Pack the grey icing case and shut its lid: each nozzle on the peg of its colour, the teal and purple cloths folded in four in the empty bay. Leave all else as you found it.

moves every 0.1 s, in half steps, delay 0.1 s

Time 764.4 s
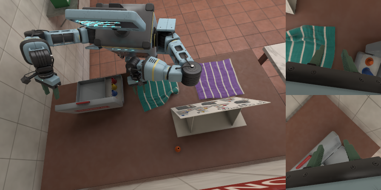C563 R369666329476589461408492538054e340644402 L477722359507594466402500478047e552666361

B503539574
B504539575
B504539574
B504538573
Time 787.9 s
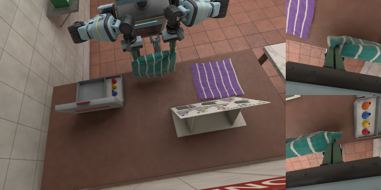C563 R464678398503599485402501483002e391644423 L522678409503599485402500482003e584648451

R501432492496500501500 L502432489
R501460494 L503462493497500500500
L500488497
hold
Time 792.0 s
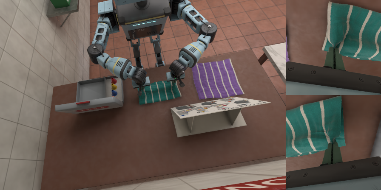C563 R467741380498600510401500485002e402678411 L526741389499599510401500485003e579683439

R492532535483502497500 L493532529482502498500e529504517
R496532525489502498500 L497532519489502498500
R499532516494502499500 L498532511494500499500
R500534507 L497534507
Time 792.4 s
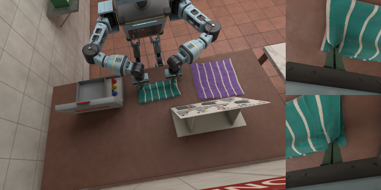C563 R466748386500600500401500487002e396680412 L524748394500600500401500486003e583685441

R498534501498500501514 L500532503500500500514
R496520501 L504520502
R493508500500500500526 L507508500500500500529
R492502499 L510504500
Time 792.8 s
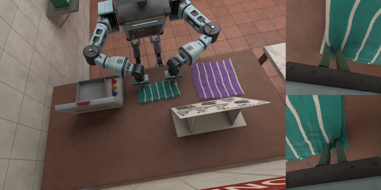C563 R466752386500600500401500487030e395682412 L525752394500600500401500486031e584687442

R492502499 L508502501500500500500
hold
R497498500 L504500499
R499478498 L504480499
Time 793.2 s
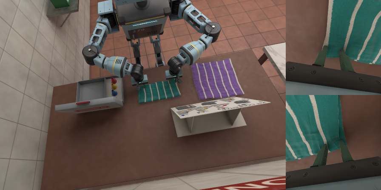C563 R464752386500600500401500487032e394682412 L526752394500600500401500486033e585687442

R500456500e498472501 L502458499
R503444500e497466502 L498444497
R503444500496500501500e495468503 L497444492
R510454500487500499500e495474503 L494454470
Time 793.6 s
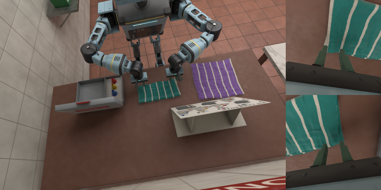C563 R465742386500600499401500487033e394676412 L526742394500600500401500486033e585682442

R519464499478500496500e500474503 L489466449
R524474500472500495500e500478503 L485478433
R527478501468500496500e507476500 L482480422
R533482502467500494500 L478484420
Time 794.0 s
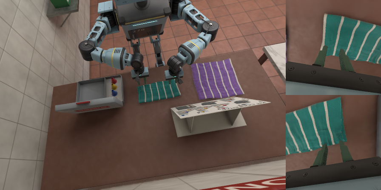C563 R470735386503598479401500487033e394671413 L523736380500600501401500486033e575680436

R538482503468500496504 L471484423499500498504
R549486505476500497500 L457490438
R561490507483500497504 L444494454497500500504
R570496510489500498500 L435498470e421496482
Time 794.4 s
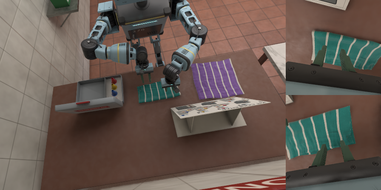C563 R480732387505592461401500487040e402669412 L514733367500600501401500486041e557679430

R573498510494500499503 L429498479498500501503e419492486
R567498509497500500500 L433498484
R555500508 L443500488
R533502506 L467502494
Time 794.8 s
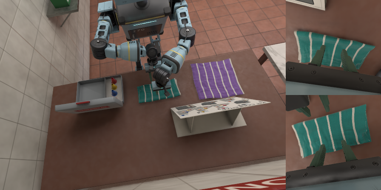C563 R494732388505591458401500487043e416669411 L500733363500600500401500486044e541679428

hold
hold
hold
hold
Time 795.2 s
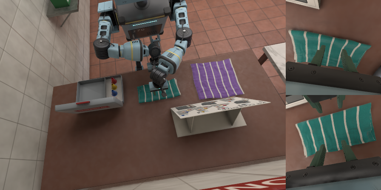C563 R496732389505591458401500487043e418669411 L499733363500600500401500486044e539679428

hold
L500500497
hold
hold
hold
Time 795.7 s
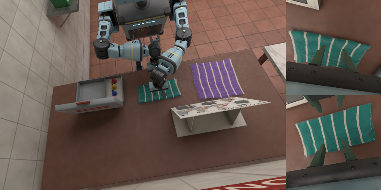C563 R496732389505591458401500487043e417669411 L499733362500600500401500486044e539679428

R497526500497498500500 L503526500
R494552499497496500500 L504550499500496500500
R493564497500494500500 L506562501
R494558495500496500500 L506558501500496500500
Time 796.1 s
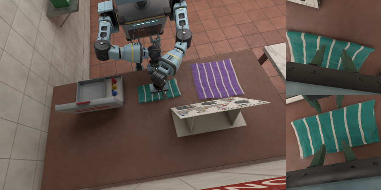C563 R495741388507590458401500484043e417674410 L500741362500600500401500485044e540684428

R493548497497498500500 L504550502
R497540500 L502542499500498500500
R500536500500498500500 L500536500
R500536500 L498534501
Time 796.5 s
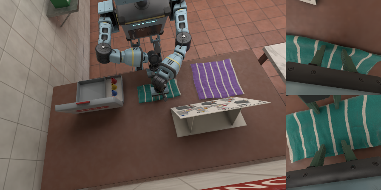C563 R494750388507590457401500483043e417679410 L500751363500600500401500483044e539689428

R500522500 L500522500
hold
R500514500503500500490 L500514500500500500490
R498514501503500500490 L500514500500500500490
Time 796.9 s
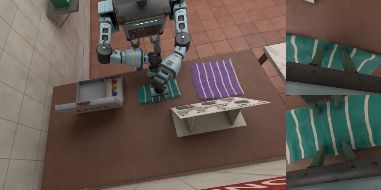C563 R494751388508590456402500483043e417680410 L500752363500600499401500483040e539690429

R498514501503500500490 L500514500503500500490
hold
L502514499500500500497
R500514500503500500493 L502514499500500500500
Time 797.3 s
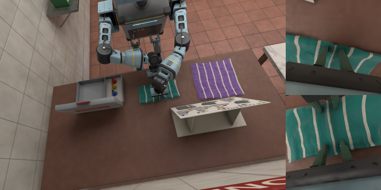C563 R494751388508590456402500483034e417680410 L500752363500600499401500483029e539690429

L503514500
hold
R498514501503500500490 L503514500502500499490
R498514501503500500490 L503514500502500499490
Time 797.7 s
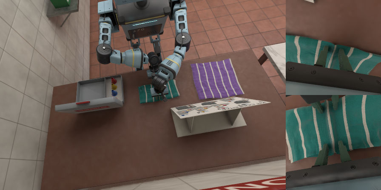C563 R494751388508590456402500483018e417680410 L500752363500600499401500483019e539690429

R500514500503500500495 L502514499502500499494
hold
hold
hold
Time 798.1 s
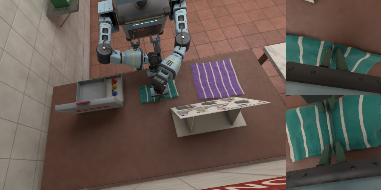C563 R494751388508590457402500483014e417680410 L500752363500600500401500483014e539690429

R498514501501500502493 L503514500502500499493
R498514501501500502493 L503514500502500499493
R500514500503500500500
hold
hold
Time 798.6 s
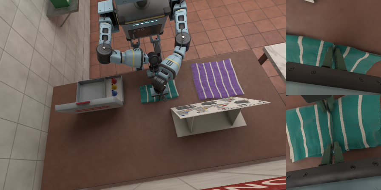C563 R494751388507590456401500483007e417680410 L500752363500600500401500483008e539690429

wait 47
R500488500 L503490500
R500464500 L503466500e506474498
R500444500 L502446499500500500500
R498434501500500500495e495458503 L500434500500500500495
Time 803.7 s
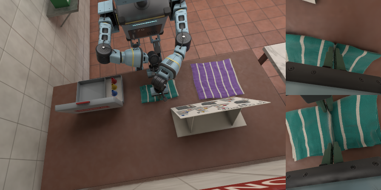C563 R494746388507590457402500483004e416676410 L500747363500600500401500483005e540686428

R500432500e493456505 L500432500
R501432502e495460506 L500432500e498482501
R500422500497500500500e493456507 L500422500497500500500e504456502
R500412500e492452510 L501414502e501442504
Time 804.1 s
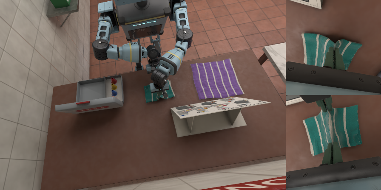C563 R494731388507590457402500483003e415667411 L500732363500600500401500483004e541678428

R500402500497500500500e497472507 L502400499494500499500e496440505
R498402501497500500500e490450514 L498402501e492448506
R495402503494498499500 L498400504497496500500
R490402510494492499500 L498404511496490498500
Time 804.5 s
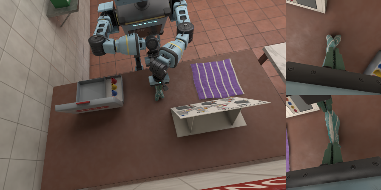C563 R494710388508589454402500482003e413656414 L500711363501600497402500483004e539666430

R475432520497480500500 L494432526497480500500
R462458529500470500500 L489460540497470500500
R455482534500464500500 L486482546500464500500
R454492535500462500500 L485492552500462500500
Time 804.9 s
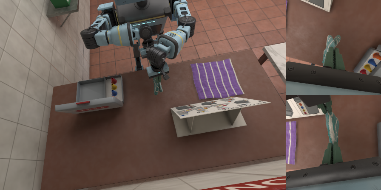C563 R488697393516588455406500466003e401652417 L498698369502600494406500466004e544660431

R454496535500462500500 L484496555501462502500e535488508
R455496534501462502500 L484498555501462502500e526486506
R458498531501462502500 L483498553503462500500e519488506
R463498528500466500500 L485498549502466499500
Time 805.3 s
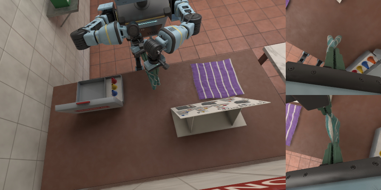C563 R478696401528588461419500441003e385656420 L495697381503600495419500442004e550658433

R477498516502480499500 L492496530500478500500
R492500506
hold
hold
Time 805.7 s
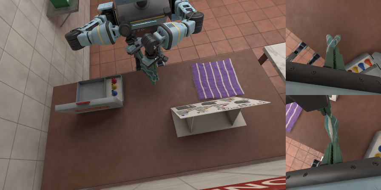C563 R474696404533588465427500432003e380657421 L493696386504600496427500432004e551657433

hold
hold
B501499498
L500502500 B504496489
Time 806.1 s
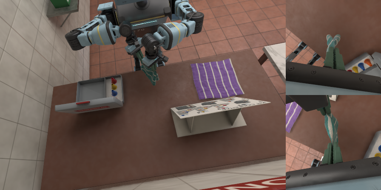C563 R474696404533588465427500432003e380657421 L493696386504600496427500432004e551657433

B509490476
B514484462
B518478451
R496502498500498500500 B521474441
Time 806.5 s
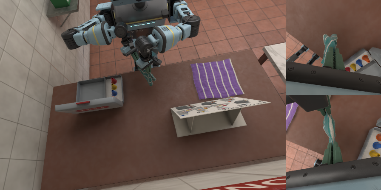C563 R460696399530588462421500438003e365657425 L478697380503600496421500438004e536657419

B524471433
B525469427
B526467424
B526467424
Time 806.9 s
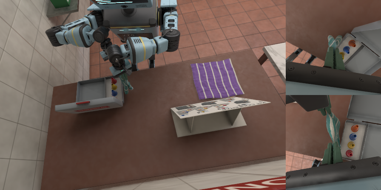C563 R424696393522588457411500455003e335657438 L438697370503600495411500455004e501657396

B526468426
B524470431
B521473438
R501498502500502500500 B518477448
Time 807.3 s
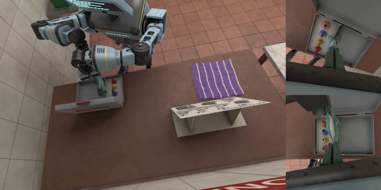C563 R385696394512588454403500475003e309657457 L394697369502600495403500475004e463657382

B515482459
B511488471
B505494484
R504500499
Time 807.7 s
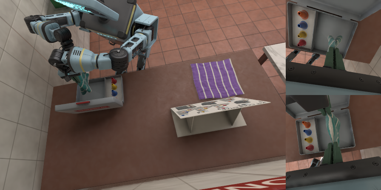C563 R365696398507588452401500486003e299657467 L371697373501600495401501486004e445657378

hold
hold
hold
hold
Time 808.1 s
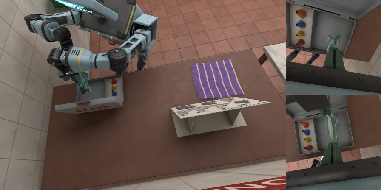C563 R366696399506588452401500487003e299657467 L371697373501600495401500486004e446657378

hold
hold
hold
hold
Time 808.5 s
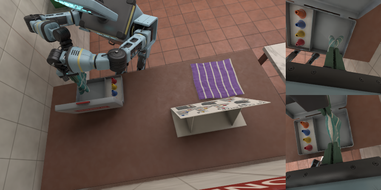C563 R365696399506588452401500487003e299657467 L371697373501600495401500487004e445657378

hold
hold
R485506479 L484506477
R469512456500502500500 L466512455500502500500
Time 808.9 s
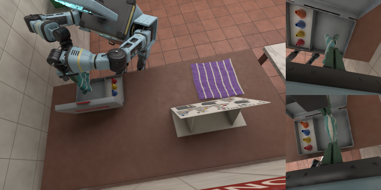C563 R365696398506588452401500487003e299658467 L371697373501600495401500487004e444657378

R461516447 L459516448
R465514454498502501500 L464512455500502500500
R481506472 L481506472
L493502490
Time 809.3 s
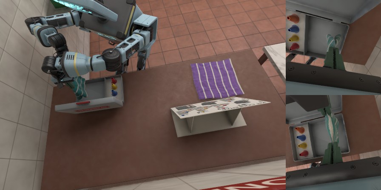C563 R358699388506588453401500488003e299661465 L363700362501600496401501487004e435660383

hold
hold
hold
hold
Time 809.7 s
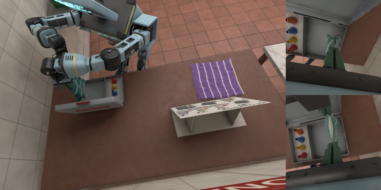C563 R357699388506588452401500488003e299661465 L363700362501600495401500488004e435660383

R501500502
L501500502
hold
hold
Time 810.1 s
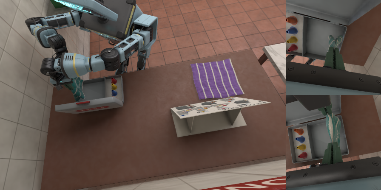C563 R358699388506588452401500488003e299661465 L363700362501600495401500488004e435660383

hold
hold
hold
R495526496 L495524496
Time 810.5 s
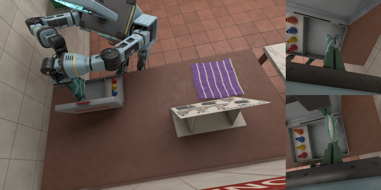C563 R358699388506588452401500488003e299661465 L363700362501600495401500487004e435660383

R490550492 L490550492
R484564491e491526504 L487564492
R484560491 L485562493
R485558496 L485558496
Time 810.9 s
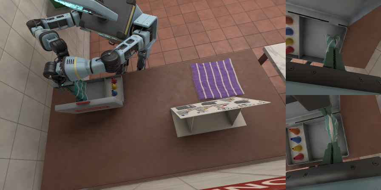C563 R355709386505588452401499488003e297667465 L361710361501600495401501487004e433667382

R487554499 L486554498500500503500e492522499
R506550501500500503500 L504548499499500506500
R527546503499500508500 L527546503499500508500
R545544505499500513500 L545544505499500513500
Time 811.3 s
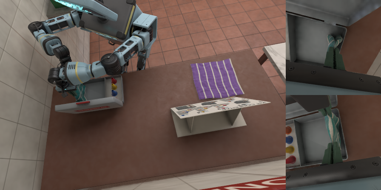C563 R355721386504588452401498488003e297672464 L360721360499600494401498487004e438671378

R551544506499502513500 L551542506499502513500
R552544508499502513500 L551542506501502512500
R549542507499500513500 L549542507501500512500
R549542507498500511500 L551544506499500513500e575518475
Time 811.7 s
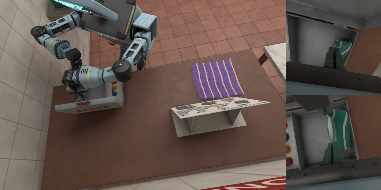C563 R365730388496587451401488488003e304674453 L370731362490599494401489488004e455677370

R549544507498500511500 L551542506499500513500
R546542507498500511500 L548540506498500511500
R542538505498500511500 L543538506500500510500
R534534503498500511500 L532534504501500512500
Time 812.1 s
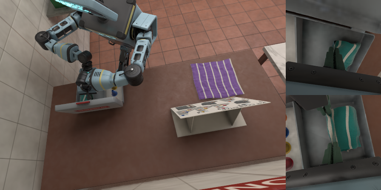C563 R376739389489586450403480488003e314678443 L381740363481598492403480488004e469681366

R525530504499500513500 L524530503499502513500
R518528505499500513500 L518528502499502513500
R514528502498500511500 L514528502498500511500
R507518500499500508500 L508518501499500508500
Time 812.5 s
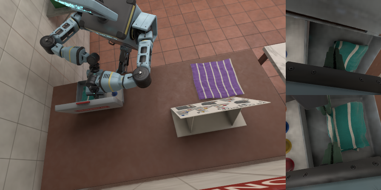C563 R381745390481584449405472488003e321681438 L386746364472596492405472488004e478686366

R503506500
hold
hold
R500500500500500500524 L500500500500500500523
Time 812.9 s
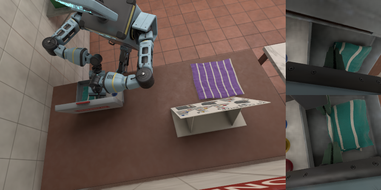C563 R382747390479583449406469488003e322681437 L387748364470595491406469488004e479687366

hold
hold
hold
hold
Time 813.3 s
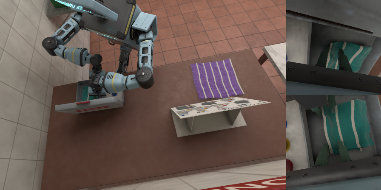C563 R382747390479583449406469488027e322681437 L387748364470595491406469488027e479687366

hold
R500496500 L499496498
R497476500499500496500 L499476498499500496500
R497452500501500492500 L497452500500500493500
R497440500501500492500 L496438501500500490500e483460500
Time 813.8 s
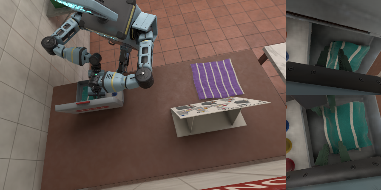C563 R381742389482584449405472488027e320678438 L387743364472596491405472488027e478684366

R498438501503502491500 L498438501502500489500e481458501
R497442507505506489500 L507436503502504489500e490458502
R495448513506510491500 L515434507502510489500e500462503
R494462526511520492500 L529436514500520490500e514464502
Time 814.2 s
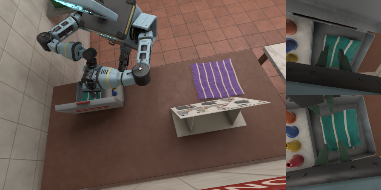C563 R380729391486587452403479491027e317672441 L388729364480598493403479491027e475675366

R494476536517528493500 L541446520501528492500e526470502
R493482539520532494500 L546458521501532492500
R493486539520532494503 L549474522503532491503
R493486539519532492500 L546484521501530492500
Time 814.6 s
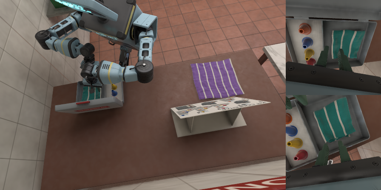C563 R379725399482593468402484511030e317670442 L397719369485599498402485513029e482670366

R493488542518532490500e493490507 L546492521500530490500e517500500
R493488542516532489500e495494506 L546494521500530490500e527496503
R491488540515532487500e485498513 L545496522500530493503e529494504
R493488539514534485500 L546500521500530493500e529496504
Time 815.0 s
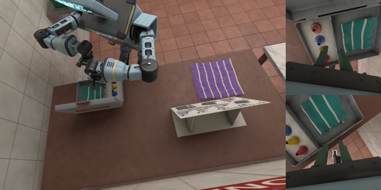C563 R378722408484597484406490532030e315669444 L407718374491600501407491535033e488670367

R493484539514534485504 L545498522499530491500
R493486539514532485500 L544500521499530491500
R493488539511532485500 L544500521497530492503
R494488536510532483500 L544500521497528492500
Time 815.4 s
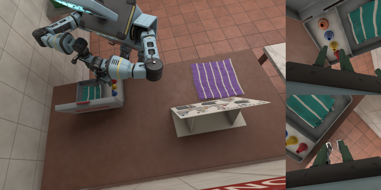C563 R376719416493600495416496554034e310669448 L417718378497600501417497555036e494669368

R494490533509528484500 L540500519498526494500
R495494521506518491500 L524500510499516496500
hold
hold
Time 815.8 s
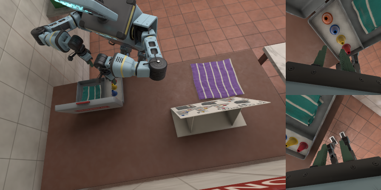C563 R375718421500600500424500565034e306670452 L422718381500600500424500565036e497669368

hold
hold
B499501501
B499504504
B498507507
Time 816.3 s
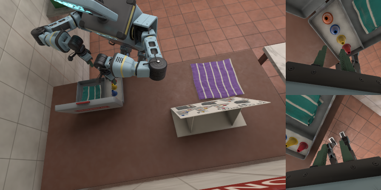C563 R376718421500600500424500565034e307670451 L423718381500600500423500564036e498669369

R503500500 B497510510
B496513513
L501500502 B495516516
B494518518
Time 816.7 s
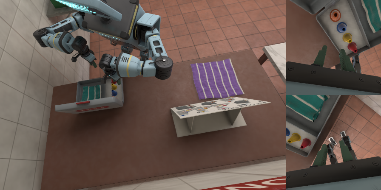C563 R385718418500600500421500562034e314670446 L433718380500600500421500561036e508669370

B493521520
B493523523
B492525526
B491527528
